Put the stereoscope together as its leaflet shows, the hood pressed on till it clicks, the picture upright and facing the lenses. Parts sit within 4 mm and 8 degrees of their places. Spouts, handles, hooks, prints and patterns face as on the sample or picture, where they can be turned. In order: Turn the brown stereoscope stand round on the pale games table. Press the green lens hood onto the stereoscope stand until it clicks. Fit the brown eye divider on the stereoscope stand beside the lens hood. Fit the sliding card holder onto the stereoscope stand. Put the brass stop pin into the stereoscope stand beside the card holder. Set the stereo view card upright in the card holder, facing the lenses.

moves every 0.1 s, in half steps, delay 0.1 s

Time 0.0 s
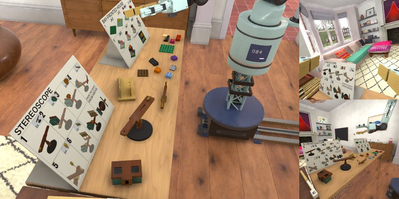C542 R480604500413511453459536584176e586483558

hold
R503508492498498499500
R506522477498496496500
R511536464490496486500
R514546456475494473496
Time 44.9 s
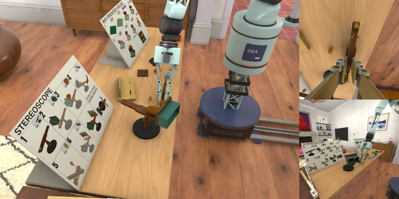C542 R516694474493586450599500485013e558513539

R441428476501502498500
R428428471500508500500
R413430463499516502500
R402432458498524503500
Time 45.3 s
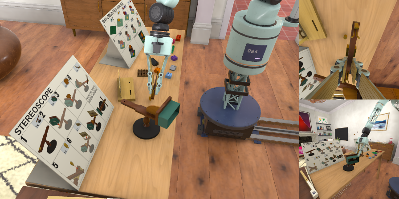C542 R501678467491587451598499480013e563505543

R400440458498530503500
R401454457499532504500
R406470456499530504500
R410484454497528505500
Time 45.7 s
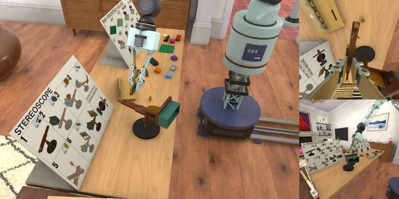C542 R480668459482588455591499460013e562507541

R411498452497524505500
R414514452497518505500
R432532454
R455546460497504505500
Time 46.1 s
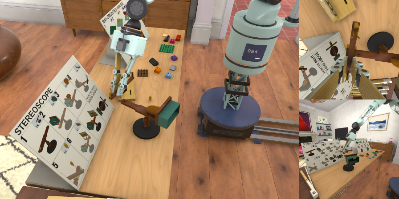C542 R464669451476587458586499449013e558515536

R482542473
R501530488
R507512497
hold
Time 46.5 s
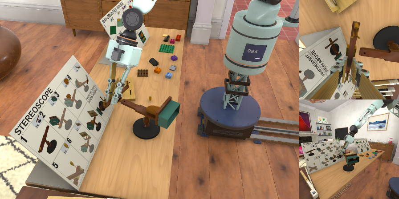C542 R460676446473586457585500448013e554524532

R503504500501500498500
hold
hold
hold
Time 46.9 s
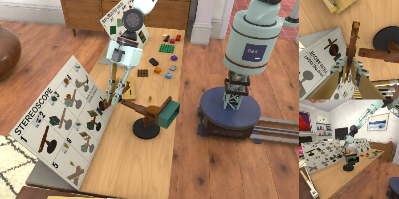C542 R460677446474586457585500448013e554524532

hold
R503500500
R507500497
R510500497
R511500495498500499500
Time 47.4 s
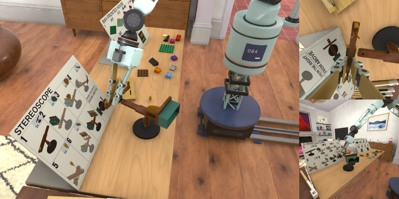C542 R461677446474586457585500448013e555524531

R509498494
R506500495
R508500496
R509500494
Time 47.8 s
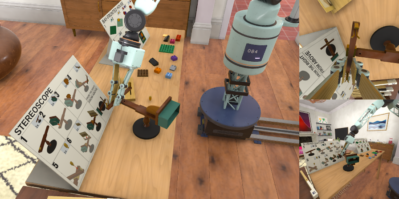C542 R463677444474586456585499448013e555523531

R510498493
R509500494
R511500495
R511500495
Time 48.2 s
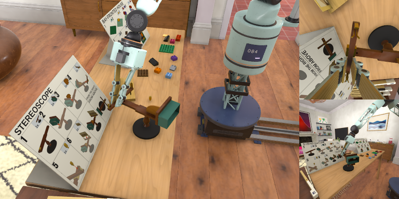C542 R465677443474586456585499448013e557522530

R509500494
R509500494
R509500494
R512500494
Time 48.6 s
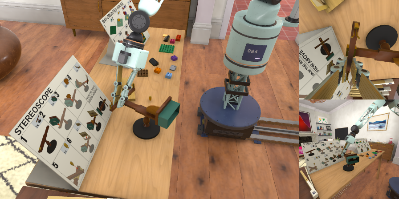C542 R467677442474586456585499448013e558522529

R512500494
R510500493
R509500494
R511500495
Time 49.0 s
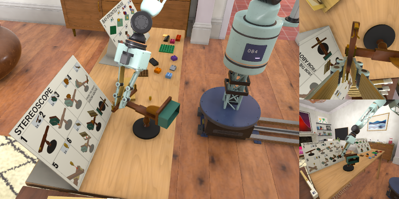C542 R469677440474586456585499448013e559521528

R511500495
R510500493
R509500494
R511500495
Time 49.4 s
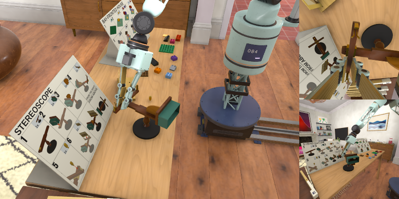C542 R471677439474586456585499448013e560521527

R511500495
R509500494
R509500494
R509500494
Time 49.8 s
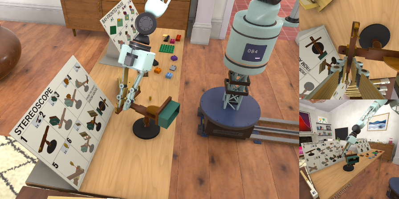C542 R474677438474586456585499448013e561520526

R510500493
R510500493
R511500495
R511500495
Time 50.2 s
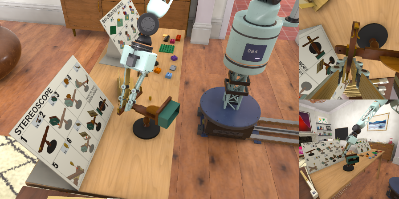C542 R476677437474586456585499448013e562520525

R508500496
hold
hold
hold
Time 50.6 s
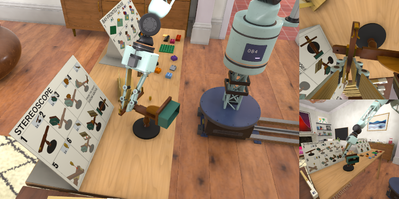C542 R477677436474586456585499448013e563519525

R500500500500500500515
hold
hold
hold
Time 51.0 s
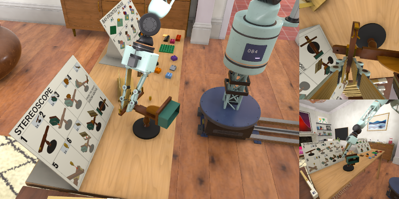C542 R477677436474586456585499448029e563519525

hold
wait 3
R503482507
R508460513
R513436524
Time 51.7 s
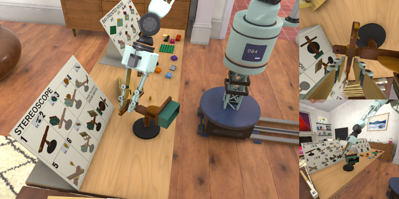C542 R477674437474586456585499448028e564516527

R515430530
R520436548500494500500
R523446561497490500500
R523464565497488500500
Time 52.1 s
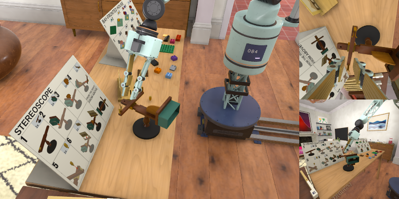C542 R481660445474585455587500450028e570503536

R521478564498484499503
R523490568497480498500
R524500576494478498506
R529508584493474500500
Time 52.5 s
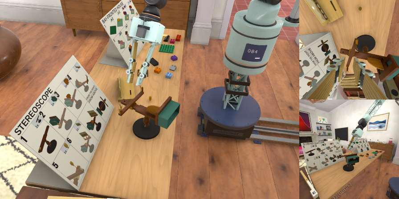C542 R486656460479584450592499460034e569496547

R530520590493470500503
R532538596493464500500
R536554601491460499500
R538574595491462499500
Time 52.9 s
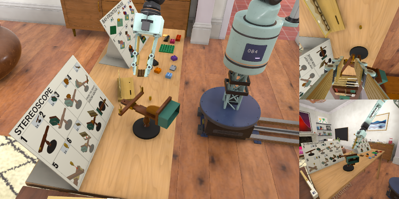C542 R492661479489580441598500482037e561497560

R535588581491464499500
R531598546494472498500
R524598515497482498500
R517578490
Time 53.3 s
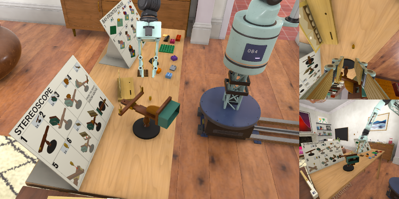C542 R499679493503576435600500504037e546512565

R507552483
R503526485502500501500
R501514491
hold
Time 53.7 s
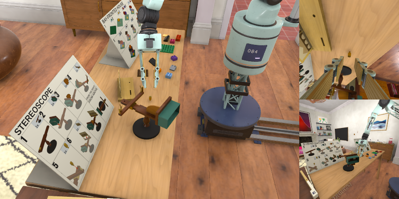C542 R501689490504576435600500507037e543517562

hold
R500512490
R499526480
R500532476
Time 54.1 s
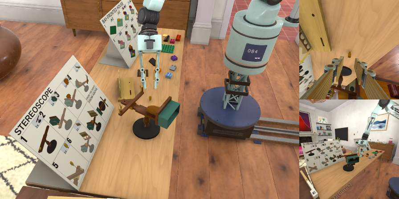C542 R501691488504576436600500506037e542520560

R501526478
R502522480502502501500
R501522481
R502514487
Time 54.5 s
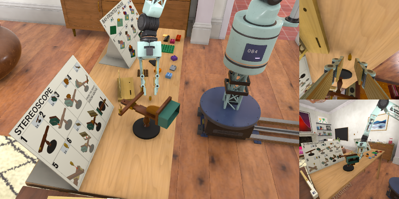C542 R501697483504577436600500506037e541524556

R499512492500500500500
R501506496
hold
R500500500500500500463
